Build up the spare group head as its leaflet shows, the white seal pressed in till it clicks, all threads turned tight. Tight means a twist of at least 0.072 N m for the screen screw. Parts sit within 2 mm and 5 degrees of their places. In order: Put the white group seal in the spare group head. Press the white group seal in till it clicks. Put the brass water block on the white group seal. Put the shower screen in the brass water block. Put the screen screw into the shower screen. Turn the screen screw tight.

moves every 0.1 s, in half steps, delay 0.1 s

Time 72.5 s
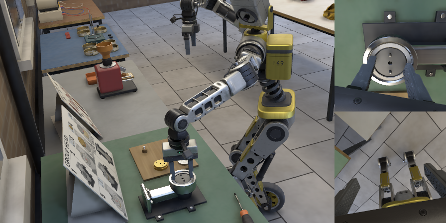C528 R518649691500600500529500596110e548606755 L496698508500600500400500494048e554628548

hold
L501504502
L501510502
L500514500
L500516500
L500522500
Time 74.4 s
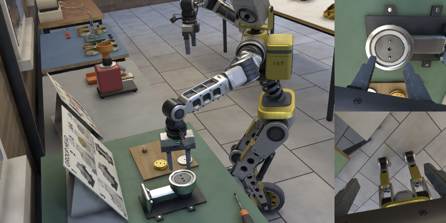C528 R518649691500600500529500596110e548606755 L494690513500600500400500491048e556624549

L453508596500478500500
L453512599501478502500
L453514599501478502500
L456520593502478499500
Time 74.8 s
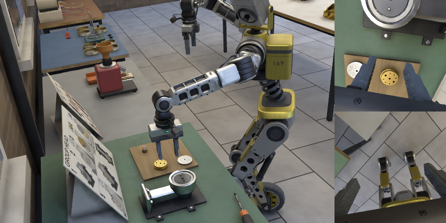C528 R518649691500600500529500596110e548605755 L483692536500600500403500474048e552624550

L460530582502480499500
L475540551501484502500
L490542519501490502500
L497528505
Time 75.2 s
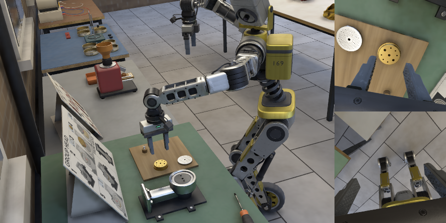C528 R518649691500600500529500596110e548606755 L476699550500600500408500461048e547631550

hold
hold
hold
L500520503500500500525
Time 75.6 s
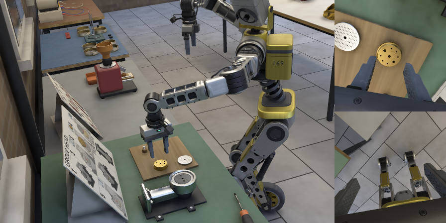C528 R518649691500600500529500596110e548606755 L476701550500600501408500461048e547632550

L500542506
L500550506
L500542503498500501500
L501536502
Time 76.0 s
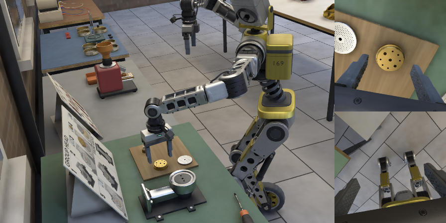C528 R518649691500600500529500596110e548606755 L476709551500600501408500461073e546638549

L501530502
L500520500
hold
hold
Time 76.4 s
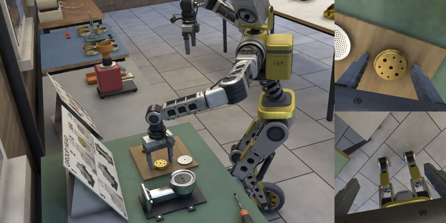C528 R518649691500600500529500596110e548606755 L476715551500600500408500461073e546641549

hold
L498498501500500500472
hold
L500500500
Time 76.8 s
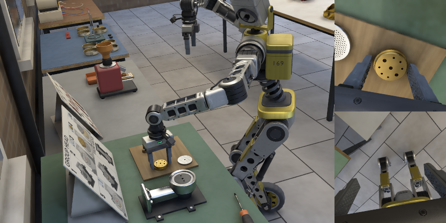C528 R518649691500600500529500596110e548606755 L476715551500600500408500461055e546642549

hold
hold
hold
L500476500
L500454497
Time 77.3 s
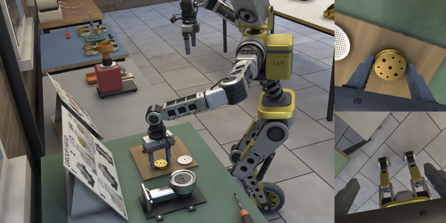C528 R518649691500600500529500596110e548606755 L476714551500600500408500461055e546640549

L502440493
L508442488500504500500
L512448474500514500500
L517458462500526500500
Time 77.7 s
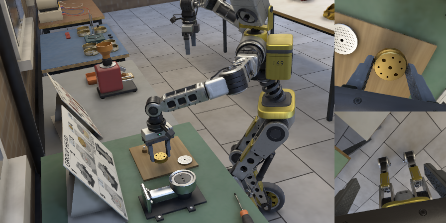C528 R518649691500600500529500596110e548606755 L477703549499600500407499463055e548629550

L522466449500532500500
L527466442499534498500
L530468440499536498500
L530468440500536500500
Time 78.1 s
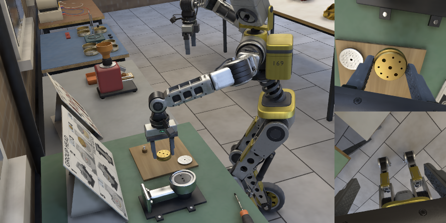C528 R518649691500600500529500596110e548606755 L481696540500600500402500482055e551624550

L527470442500536500500
L525472446499536498500
L522476449499536498500
L523478451500536500500
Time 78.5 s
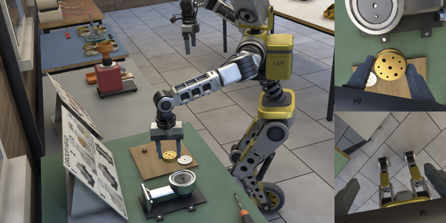C528 R518649691500600500529500596110e548606755 L487690527500600500400500509055e555622550

L528480438500534500500
L535482427500532500500
L530498434500532500500
L522514452499532498500
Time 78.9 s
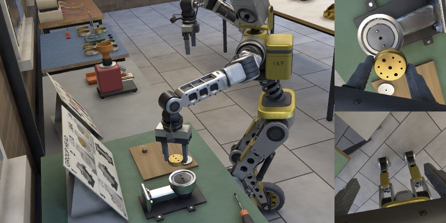C528 R518649691500600500529500596110e548606755 L494686512500600501407499537055e556624549

L512526474499526498500
L503528492498518501500
L500518500498510501500
hold
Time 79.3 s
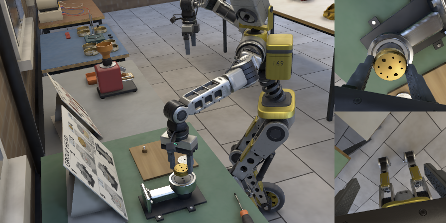C528 R518649691500600500529500596110e548606755 L496692508500600500415500552055e555627548

hold
hold
L501510502
L501522502
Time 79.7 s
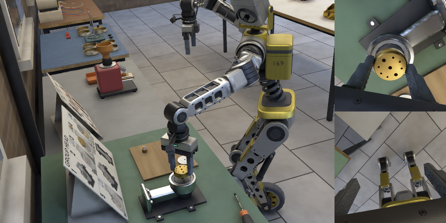C528 R518649691500600500529500596110e548606755 L496693508500600500415500553055e555627548

L498522501
L498514501
L500508500
L501508502
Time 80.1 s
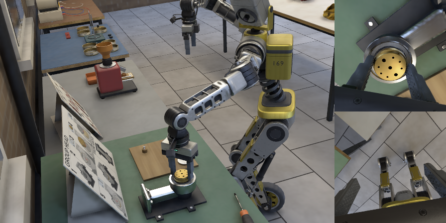C528 R518649691500600500529500596110e548606755 L496697508500600500415500553055e555628548

hold
L500500500
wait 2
L500500500500500500519
hold
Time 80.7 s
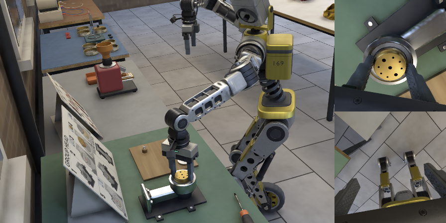C528 R518649691500600500529500596110e548606755 L496698508500600500415500553060e555628548

hold
hold
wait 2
L500478500
L501454504500498500500
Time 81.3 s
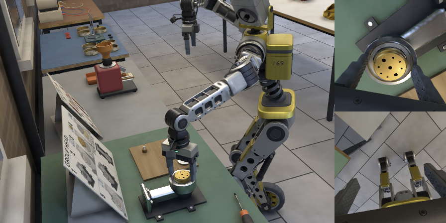C528 R518649691500600500529500596110e548606755 L496697508500600500415500553074e555628548

L503452521500492500500
L504468544500488500500
L503490571500480500500
L506508593500474500500
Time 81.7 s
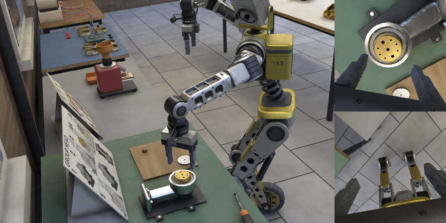C528 R518649691500600500529500596110e548606755 L497689517499600499410500544074e560620549

L508518604502470499500
L509518606502470499500
L508518604502470499500
L507520603501470502500
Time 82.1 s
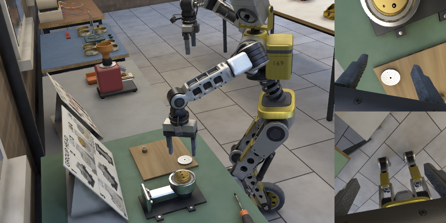C528 R518649691500600500529500596110e548606755 L498692536500600499404500527074e564613551

L505526594501472502500
L506532580500474500500
L504540547502480499500
L502542517503486500500
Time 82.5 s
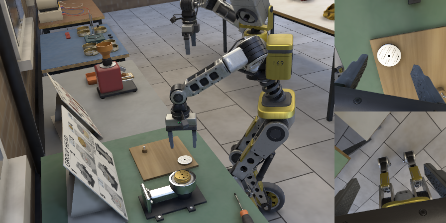C528 R518649691500600500529500596110e548606755 L499699555500600499400500506074e562609553

L500528503
L500510500
hold
hold
L500520503
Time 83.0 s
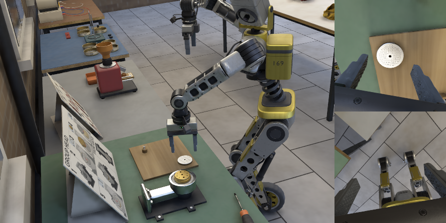C528 R518649691500600500529500596110e548606755 L500703556500600500400500503074e561611553

L500540506
L501546507
L500540503
L500534503
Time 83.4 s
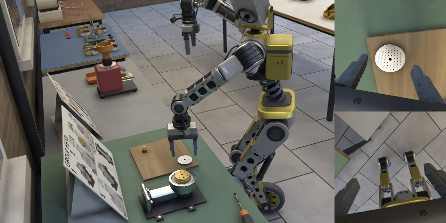C528 R518649691500600500529500596110e548606755 L499711557500600500400500503074e558615552

L500530500
L500518500
hold
hold
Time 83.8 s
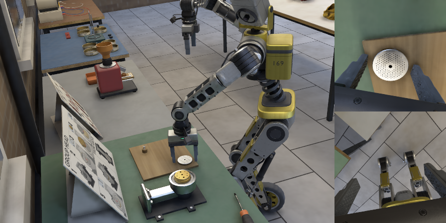C528 R518649691500600500529500596110e548606755 L499716557500600500400500503074e556617551

hold
hold
L500500500500500500472
hold
hold
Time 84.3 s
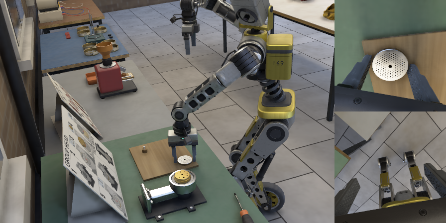C528 R518649691500600500529500596110e548606755 L499716557500600500400500503057e556617551

hold
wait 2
L500476500
L500454500
L500444494
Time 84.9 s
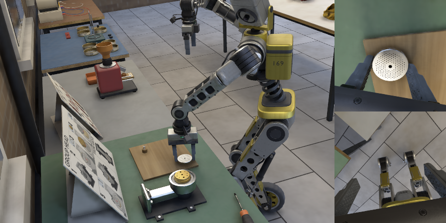C528 R518649691500600500529500596110e548606755 L499711557500600500400500503057e558614552

L500446484
L497452460500498500500
L496458440
L496462422500498500500
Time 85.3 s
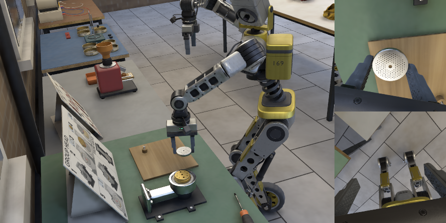C528 R518649691500600500529500596110e548606755 L499701549500600500400500502057e562611553

L494464410499496498500
L493466406
L494466407500498500500
L494466407498496501500
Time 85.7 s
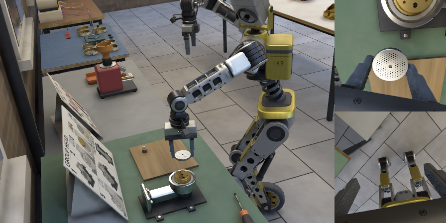C528 R518649691500600500529500596110e548606755 L498693530500600501400500500057e562614551

L494466407
L492474412499498498500
L492484420500496500500
L497508447
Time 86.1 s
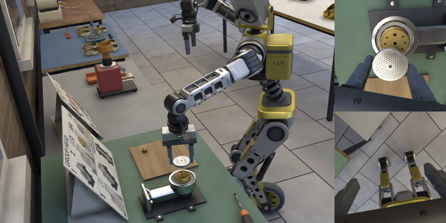C528 R518649691500600500529500596110e548606755 L497688513500600501400500498057e558619550

L500526476
L499522493
hold
hold
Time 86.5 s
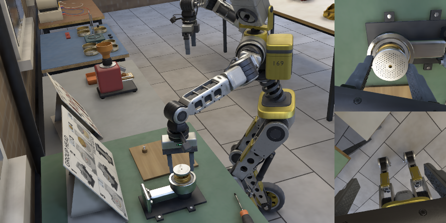C528 R518649691500600500529500596110e548606755 L496691508500600500400500497057e555625549

hold
L500510500
L500520500
L498520501
L500514500
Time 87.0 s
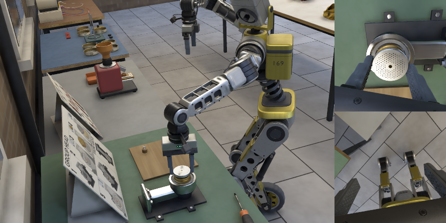C528 R518649691500600500529500596110e548606755 L496693508500600500400500497057e554625549

L501510502
L500510500
L500506500
hold
